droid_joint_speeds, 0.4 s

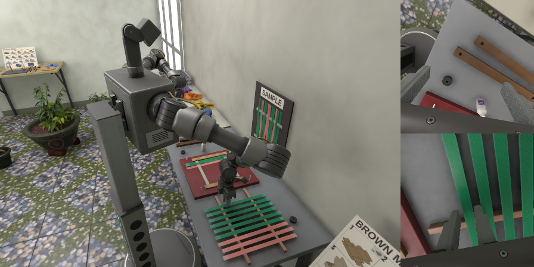R joints 63 54 -115 125 -57 -39 -10, 279 -332 39, 0 0 -100, -29 -96 0, 22. L joints 98 43 -125 129 -63 -13 81, 386 296 177, 0 0 -100, 100 0 0, 110. Torso joints 932. Base. Camera -263 -936 908, 48 72 -51, 82 -57 -3

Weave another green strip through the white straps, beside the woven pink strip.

[-0.07, -0.02, 0.01, -0.10, 0.09, -0.01, -0.10, 0.80, 0.00, 0.00, 0.00, 0.00, 0.00, 0.00, 0.00, 0.00, 0.000, 0.000, 0.000, 0.000]
